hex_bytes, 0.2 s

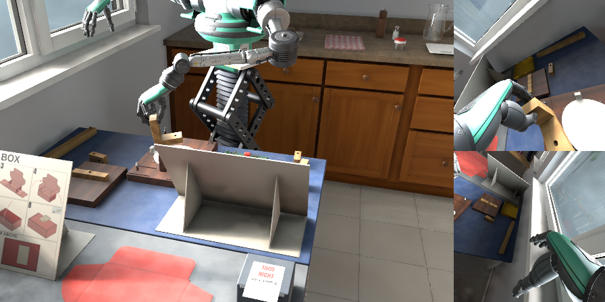R -511 384 1790, -1 100 0, -55 0 -83, 96, tips 15 -12 123, 21 106 124, 4 106 125, -13 107 122, -28 104 102. L -242 575 1320, 1 100 -1, 100 -1 7, 17, tips 16 -31 124, 23 -63 125, 7 -62 125, -10 -42 56, -22 -42 51. Base. Camera 1542, 0 46 89, 100 0 0

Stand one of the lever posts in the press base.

80080080080080080000080080080080080080080080080080080080080080080069297487C805801A92FA6800800800800800800800800800800800800800800800800800800
